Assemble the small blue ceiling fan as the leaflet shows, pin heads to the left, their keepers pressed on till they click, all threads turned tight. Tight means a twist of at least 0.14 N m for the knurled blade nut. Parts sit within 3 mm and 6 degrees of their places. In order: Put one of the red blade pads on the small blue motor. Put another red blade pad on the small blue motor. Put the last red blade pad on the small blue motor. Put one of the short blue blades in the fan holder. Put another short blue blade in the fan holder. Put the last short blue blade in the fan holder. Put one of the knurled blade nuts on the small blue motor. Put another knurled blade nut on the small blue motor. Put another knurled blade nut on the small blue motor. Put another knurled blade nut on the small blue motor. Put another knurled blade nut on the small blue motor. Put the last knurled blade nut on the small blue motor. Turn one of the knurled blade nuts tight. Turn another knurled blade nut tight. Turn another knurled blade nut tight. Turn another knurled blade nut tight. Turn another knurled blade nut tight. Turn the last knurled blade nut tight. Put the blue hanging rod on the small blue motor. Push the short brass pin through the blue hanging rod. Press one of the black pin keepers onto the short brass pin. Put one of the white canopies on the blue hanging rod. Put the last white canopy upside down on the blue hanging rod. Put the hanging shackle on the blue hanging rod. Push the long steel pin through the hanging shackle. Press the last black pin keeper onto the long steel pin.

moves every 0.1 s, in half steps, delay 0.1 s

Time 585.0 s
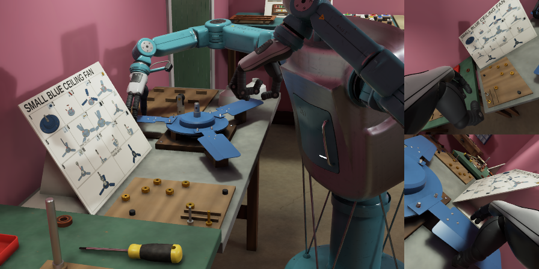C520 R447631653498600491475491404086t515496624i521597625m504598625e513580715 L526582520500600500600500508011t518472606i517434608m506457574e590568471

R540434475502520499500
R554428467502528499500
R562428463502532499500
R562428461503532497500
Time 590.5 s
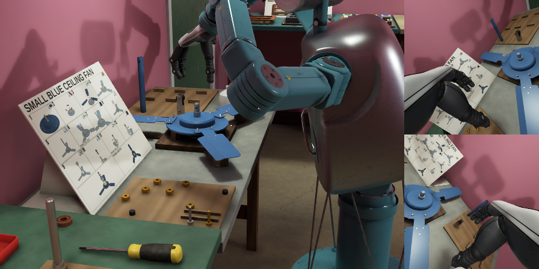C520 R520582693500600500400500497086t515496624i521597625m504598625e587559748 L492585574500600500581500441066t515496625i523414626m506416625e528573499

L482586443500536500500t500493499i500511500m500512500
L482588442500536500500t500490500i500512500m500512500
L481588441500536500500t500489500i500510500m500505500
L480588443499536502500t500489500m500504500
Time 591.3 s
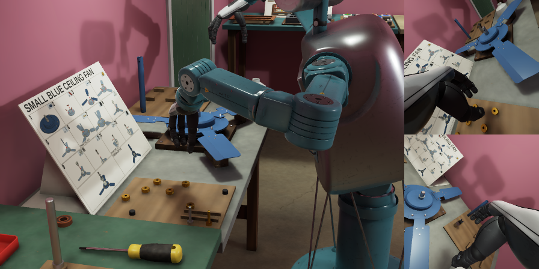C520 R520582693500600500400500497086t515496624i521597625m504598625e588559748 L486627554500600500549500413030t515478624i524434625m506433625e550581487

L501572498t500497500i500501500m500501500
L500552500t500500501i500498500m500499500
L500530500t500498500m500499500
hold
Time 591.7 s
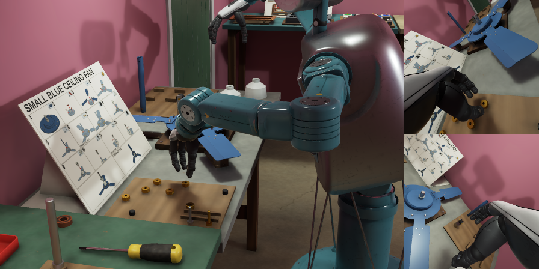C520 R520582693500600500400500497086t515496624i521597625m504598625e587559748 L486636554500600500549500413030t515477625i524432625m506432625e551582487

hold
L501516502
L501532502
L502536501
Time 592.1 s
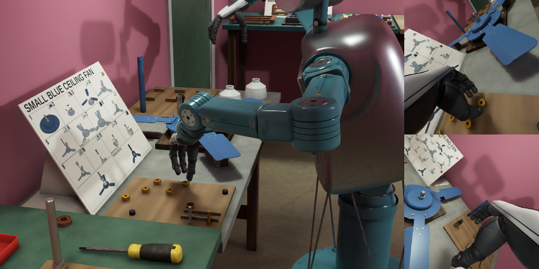C520 R520582693500600500400500497086t515496624i521597625m504598625e587559748 L486640555500600500549500413028t515475625i524432625m506432625e550583487

L500530500
L500518500
L500506500
hold
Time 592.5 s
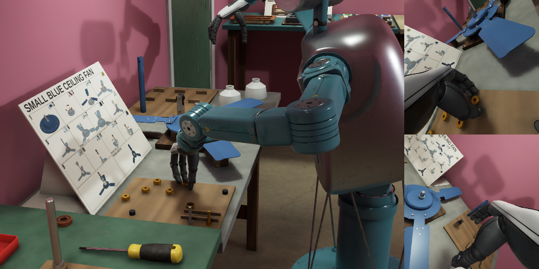C520 R520582693500600500400500497086t515496624i521597625m504598625e587559748 L486644555500600500549500413028t515475625i524432625m506432625e550583487

hold
Lt500495500i500504500m500505500
hold
Lt500495500i500504500m500505500
Lt500495500i500504500m500505500
Lt500496500i500504500m500505500
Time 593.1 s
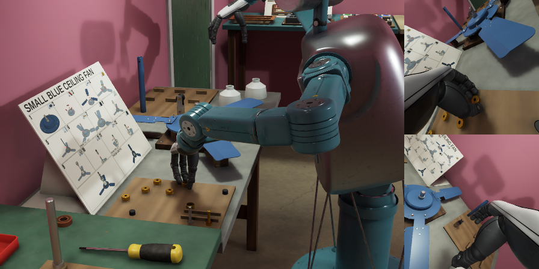C520 R520582693500600500400500497086t515496624i521597625m504598625e587559748 L486644555500600500549500413018t515470625i524436625m506437625e550583487

Lt500495500i500505500m500505500
Lt499500500i500505500m500500499
Lt500496499i500501500m500502499
Lt500491497i499502499m500504498
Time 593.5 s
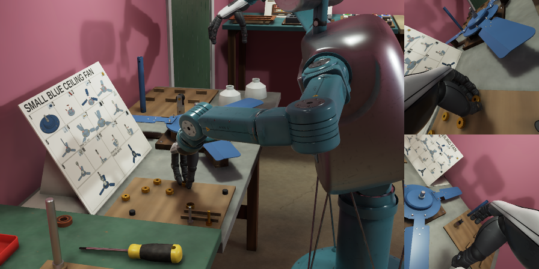C520 R520582693500600500400500497086t515496624i521597625m504598625e587559748 L486644555500600500549500413014t515469625i524440626m506439625e550583487

Lt501489496i499502498m500505498
L500498500t501490497i499504498
L500496500m499506498
L500492500i499505499
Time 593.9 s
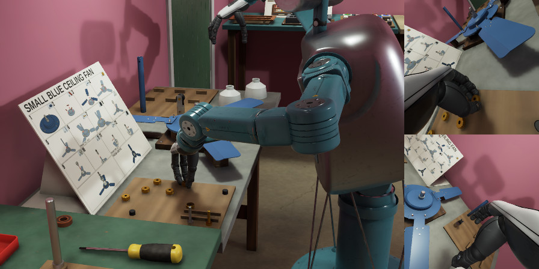C520 R520582693500600500400500497086t515496624i521597625m504598625e587559748 L486644555500600500549500413012t516466624i524439625m507440625e550583487

L500486500
L500482500
L500482500
L500482500
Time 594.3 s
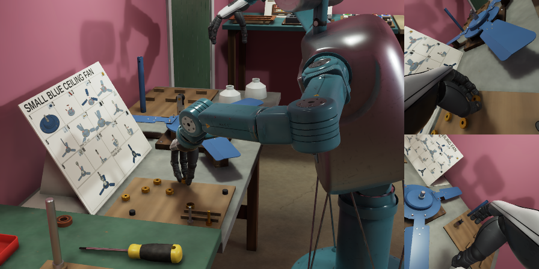C520 R520582693500600500400500497086t515496624i521597625m504598625e587559748 L486640555500600500549500413011t516466624i524439625m506441625e550583487

L500482500
L500488500
hold
L500498500
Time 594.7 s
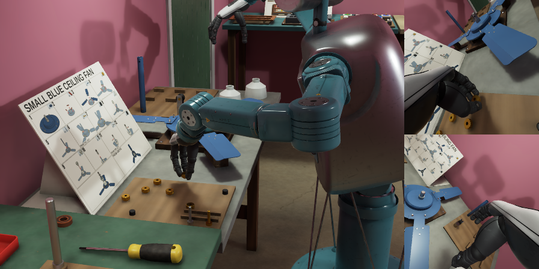C520 R520582693500600500400500497086t515496624i521597625m504598625e587559748 L486638555500600500549500413011t516466624i524439625m506441625e551582487

hold
hold
L499484512500496500500
L497464528500490500500
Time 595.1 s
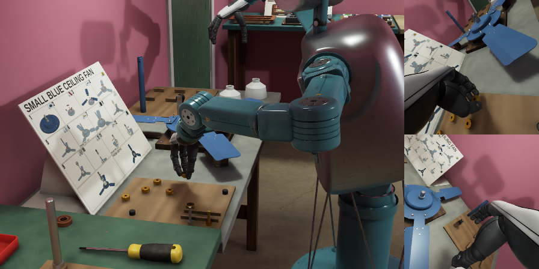C520 R520582693500600500400500497086t515496624i521597625m504598625e587559748 L486637555500600500550500413011t516466624i524439625m506441625e550582487

L494442546500482500500t499491498
L494430561500476500500
L494424571500472500500e440500523
L492426578500468500500t500488496i499505498e424492536
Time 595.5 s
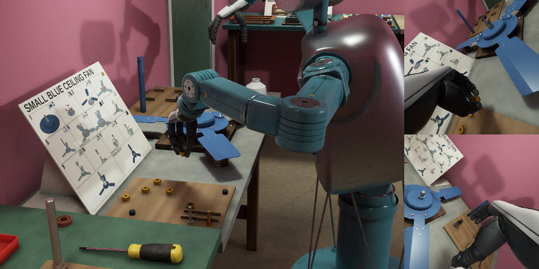C520 R520582693500600500400500497086t515496624i521597625m504598625e587559748 L485623567500600500563500422012t515467625i524440625m506441625e541583490

L491438589500464500500t500487496i499506498m500506498
L490456599500460500500
L489474605502458501500m500507497
L488488608502456501500
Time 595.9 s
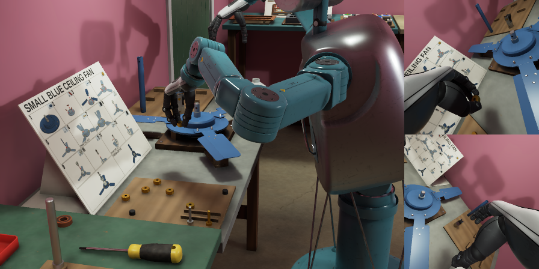C520 R520582693500600500400500497086t515496624i521597625m504598625e587559748 L482612588500600500582500443011t515466624i524440625m506440626e520581504

L487498610500456500500
L489500613500456500500e417480633
L491500611502456501500
L489500611502454501500
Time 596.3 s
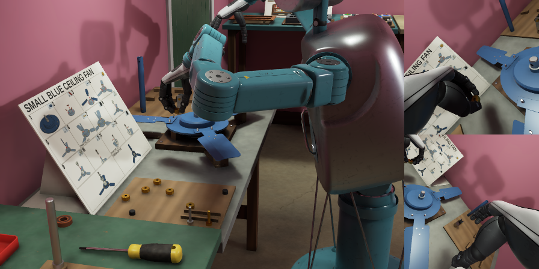C520 R520582693500600500400500497086t515496624i521597625m504598625e588559748 L480612611500600500596500473011t515466624i524440625m506441625e502577532

L490508609500456500500
L490516609500456500500e482480644
L490528607499458502500e498472638
L489538603499460502500e513474632
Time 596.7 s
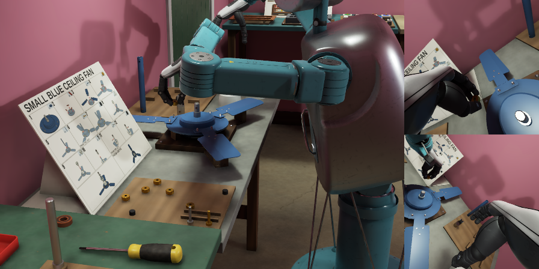C520 R520582693500600500400500497086t515496624i521597625m504598625e587559748 L477615634501600499600499506011t515466624i524440625m506441625e497573563

L492542593502464501500e520492619
L492542578502468501500
L495542550502480501500
L498536524502492501500
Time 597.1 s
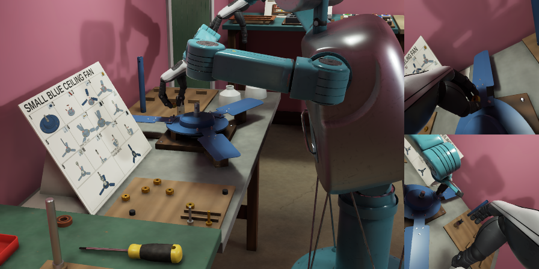C520 R520582693500600500400500497086t515496624i521597625m504598625e587559748 L475624651500600500596500528011t515466624i524440625m506441625e501575585

L498522508502498501500
hold
hold
hold
L501506498
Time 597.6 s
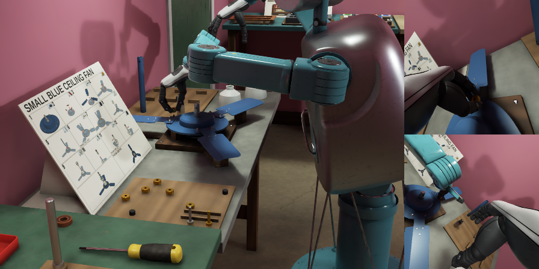C520 R520582693500600500400500497086t515496624i521597625m504598625e588559748 L475627652500600500596500529011t515466624i524440625m506441625e501576586

L501512498
L501514498
L501512498
L500508500
